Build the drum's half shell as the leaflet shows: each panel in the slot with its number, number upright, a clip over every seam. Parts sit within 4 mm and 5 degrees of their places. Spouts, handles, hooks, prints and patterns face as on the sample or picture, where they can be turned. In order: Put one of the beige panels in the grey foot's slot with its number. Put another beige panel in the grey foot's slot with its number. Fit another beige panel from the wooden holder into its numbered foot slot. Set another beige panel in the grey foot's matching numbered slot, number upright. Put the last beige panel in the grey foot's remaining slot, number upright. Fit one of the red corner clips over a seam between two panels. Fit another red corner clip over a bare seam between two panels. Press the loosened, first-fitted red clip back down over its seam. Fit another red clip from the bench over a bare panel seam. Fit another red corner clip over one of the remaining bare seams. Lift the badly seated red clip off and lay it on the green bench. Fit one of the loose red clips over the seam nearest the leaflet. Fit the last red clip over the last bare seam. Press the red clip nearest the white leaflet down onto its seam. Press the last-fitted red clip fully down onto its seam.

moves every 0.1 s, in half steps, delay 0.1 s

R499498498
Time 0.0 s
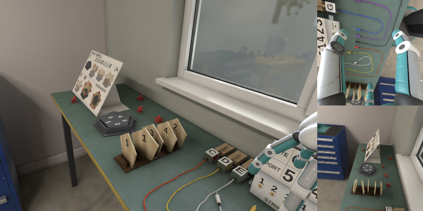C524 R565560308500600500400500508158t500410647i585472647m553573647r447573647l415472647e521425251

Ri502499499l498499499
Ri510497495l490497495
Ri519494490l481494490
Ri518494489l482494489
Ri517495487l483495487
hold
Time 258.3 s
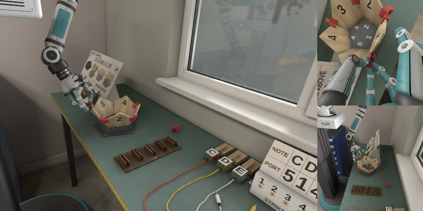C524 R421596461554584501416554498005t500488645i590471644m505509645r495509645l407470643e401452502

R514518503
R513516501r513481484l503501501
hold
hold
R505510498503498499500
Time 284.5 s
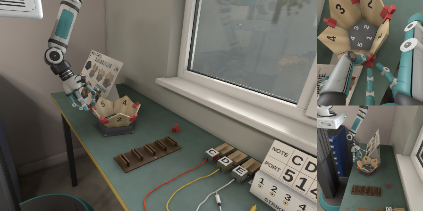C524 R423597461553585501415553498027t500478647i612464630m513518647r487518647l387463629e405452501

Rt500505500m497495500r503496500
Rt500505500m496495500r503495500
Rt500505500m496495500r503495500
Rt500505500m496495499r504495499
Rt500505500m496495499r504495499
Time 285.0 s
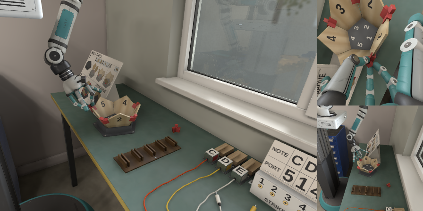C524 R423597461553585501415553498012t500486647i612464630m508511648r491512647l387463629e405452501

Rt500506497m496495497r504495497l501500501
Rt500516489i498501501m490487490r509487490l505502504
Rt500525480i495501504m485480482r514480483l506502505
Rt500527479i493502506m485479481r515479482l506502505
Ri495502504r514480483l506502505
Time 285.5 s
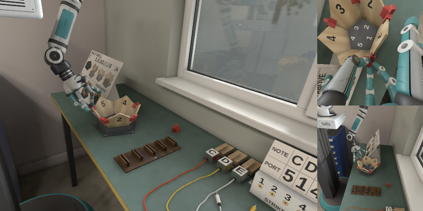C524 R423597461553585501415553498006t500488646i606465635m506509646r493509646l392465633e405452501

Ri497501503l506502505
Ri497501502m487479483l506502504
Rl506502504
R499500497l507502504
R496502500501500498500i501500499l507502504
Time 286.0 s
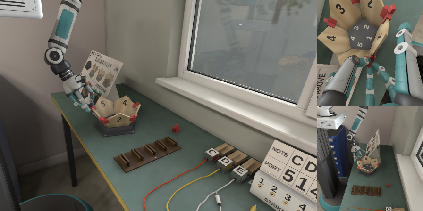C524 R423597461553585501415553498006t500488646i598468641m506509646r493509646l401468640e405452501

R493504502501498496500l507502504
R494506500502498494500l507502503
R494506498507496494500
R494508493510494495500
R496510494511494498500m487480483r512482484
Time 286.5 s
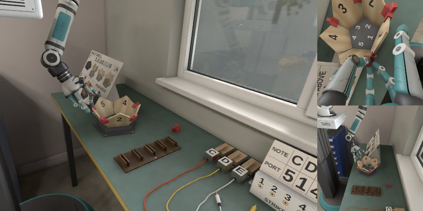C524 R422598461556582506418557498006t500487646i596469643m506508646r494508646l411471645e401455502

R500514496506496500500
R501514496t500528479m488482485r512483485
R501512498501498503500m486482483r514482483
hold
hold
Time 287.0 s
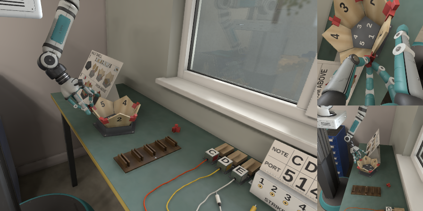C524 R422598461557581511418558498005t500486646i595469643m506507645r494507645l411471645e402459502

R503516499
R506520500
R509522499
R511524500
R513528501
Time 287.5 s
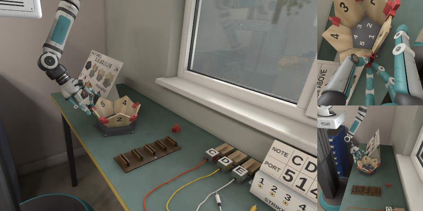C524 R422599461558581511419558498004t500486646i595469643m504506643r495506644l411471645e403460502

R513530501
Rm488483486r513484486
hold
hold
R507520498
R503514497
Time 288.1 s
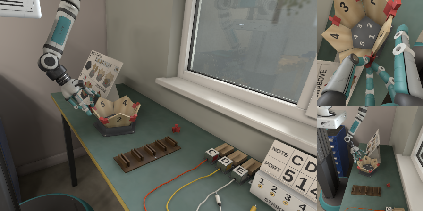C524 R422599461558581511419558498004t500485646i595469643m504506643r495506644l411471645e404460502

R506508496500500506500
R508504495499500508500
R514500492501500509500
R515500489503500510500
R513500488507498505500t500527481m488481484r513481483
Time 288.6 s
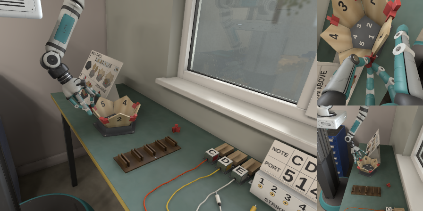C524 R423598460554584511416554497004t500487645i595469643m504508644r495508645l411471645e409458499

R508502490508496501500
R504504489
hold
hold
R509510493
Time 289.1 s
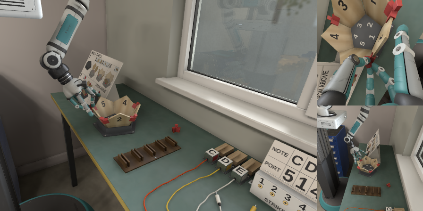C524 R424598460552584516415553497004t500487645i595469643m503508644r495508645l411471645e417458496

R512516492
R514518490m489481485r513482484
R517522494
R519520496
Rt500523485m492484489r511486489l499500500
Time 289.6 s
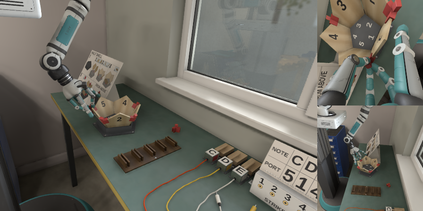C524 R424599459552584516415553497004t500488645i595469643m503508643r494507644l411471645e419460494

Rt500519488i506498496m494487492r509488491l497499499
R518520498t500515492i507498495m496490495r507491494l495499498
Rt500512494i507497495m498492497r505493496l494498497
R515520499i506498495l493498497
R514522503501502498500
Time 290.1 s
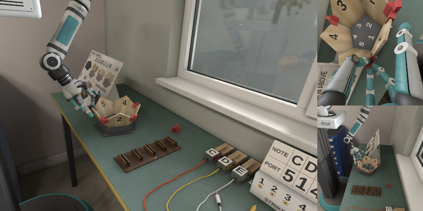C524 R424599459552584516415553497005t500487645i600468640m503509644r494509645l406469642e420460494

R513522505i505498496l496499498
R512520507499502497500
R509512505m497492496l497499498
R505504504
R504502501
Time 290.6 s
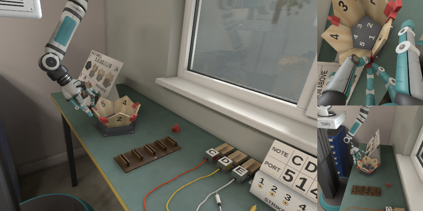C524 R424599460554582516417555497006t500487646i603466638m503509644r494509645l400467639e415461497

Rt500514492m496490495r506491494l499499499
Rt500515491m495489494r506490493
hold
Rt500517490i502500499m495488493r507489493l501501500
R503504499501502498500t500517489m494488492r508488492l501501501
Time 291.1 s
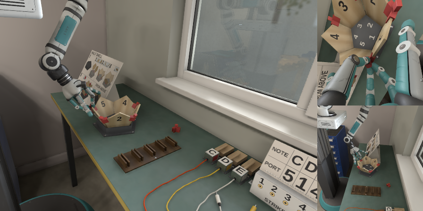C524 R424599460554583516417555497005t500487646i603466637m503509645r495509645l398467638e414460497

R500506500501502496500t500518488i501500499r508488491l503501502
R500506500501500496500t500519488m493487491l504501502
Rt500520487i498500501r508487490l502501501
Ri496501503m492486490l502501501
Rt500521486i495501503m492485489r509486489l502501501
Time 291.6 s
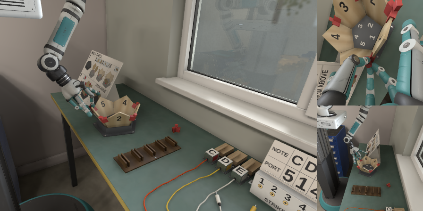C524 R424599460556581516418557498005t500487646i603466637m503508645r495508645l402468641e411462499

hold
R501502498t500523484i497501502m491485488r510485488l503501502
R501498496499500497500i496502502m491484488
Rt500524483i496502502r510484487l502501501
R501500498500500500500i496502502l503501501
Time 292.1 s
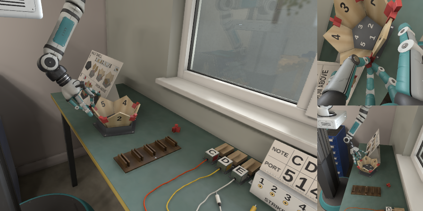C524 R424599460557581516418558498005t500487646i596469641m503508644r495508645l406469643e410462499

Rt500520487i495502503m493486491r508487491l504501502
Ri495501503r508487490
Rt500515491i497501501m494490493r506490493
Rt500505497i501500499m498496498r502496498l499500500
Rt500499500i504499498m501500500r500500499l498500499
Rr499500500
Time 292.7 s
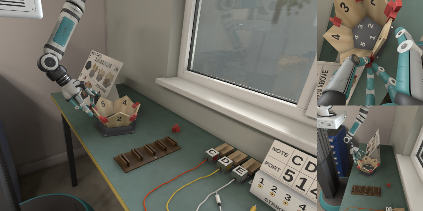C524 R424599460557581516418558498006t500486647i591471644m503509645r495509645l409470644e410462499

Rm501501500r499501500
Rt500500499
Rt500498500m502503500r497503500
Rt500493499i506498496m507507500r493507500l493497496
Rt500492500i512496492m509508501r493508501l487495492
Rt500496500i513496491m507505501r495505501l487495492
Ri510496492m504503501l488496491
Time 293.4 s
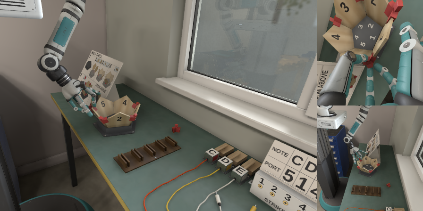C524 R424599460557581516418558498025t500477646i603467637m511516645r488516646l399467638e410462499

Ri507497494m501501501l492497493
Ri505498496
Rr500501500l497499497
Ri501500499
Rt500501500m499499500r501500500l498500499
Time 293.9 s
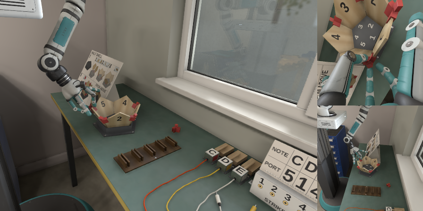C524 R424599460557581516418558498028t500478646i613463629m513518646r487517646l388463630e410462499

Rt500505500m497497500r503497500
Rm497496500
Rt500505500i503499497m497496500r502497500
Rt500505500m497496500r502497500
Rt500505500m497496500r502497500
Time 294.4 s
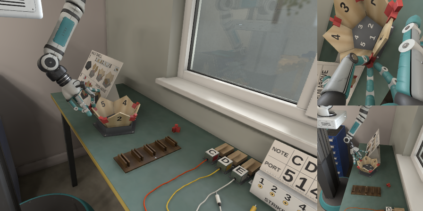C524 R424599460557581516418558498018t500483646i609464632m510514647r489515646l388464631e410462499

Rt500505500m497496500r503497500
Rt500499500m497496500r503496500
Rm500500499r503496500
Rm500500499r503496500
Rt500502499m498498499r500499499
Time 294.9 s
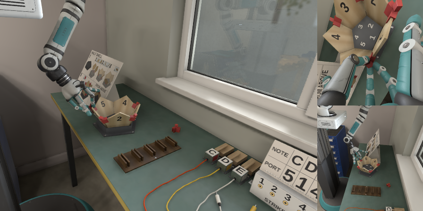C524 R424599460557581516418558498012t500484647i610464632m508511647r493510647l389464631e410462499

Rt500513493i501500499m493490494r505492494l500499500
Rt500523485i499501501m487482487r511485487l503501502
Rt500528479i496501504m484478481r515480482l506502505
R497494497t500527480i495502504m485479482r514480483l506502505
R483472500i495502504r513481484l506502505
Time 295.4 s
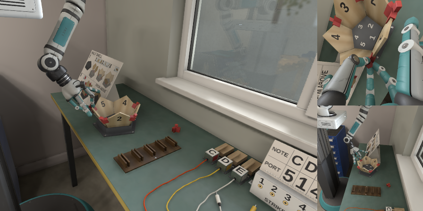C524 R424599460557581516418558498006t500487646i606466635m506509646r494509645l393465634e410462499

R470446506503504503500i495502504l506502505
R463430529510514514500i494502504l506502504
R463426552516526525500t500526481i497501502m486479482l505502503
R466426562521534529500
R469426565523538530500i497500502l505501503
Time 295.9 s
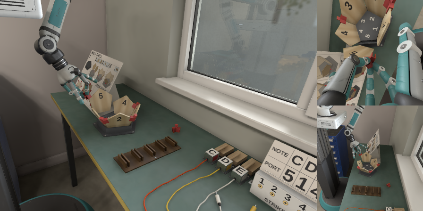C524 R415583468548586516412546514006t500487645i599468640m506509646r494509645l402468641e398442502

R472426573525544531500m487478482l506502503
R478426581527550532500
R482428587528554532500i501500499r512481484
R490430593528556534500l504501502
R500436596526560533500
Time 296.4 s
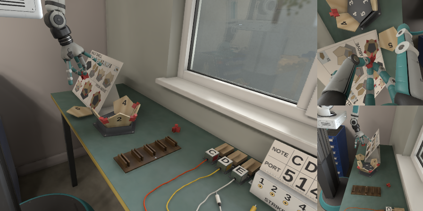C524 R408564491529593520422511561006t500487645i597468642m506509646r494509645l408470644e392406487

R509444600524562533500i498501501
R516450603522562532500
R522454605518562531500i496501502
R521462590513552527500
R515472561510536519500i496501502
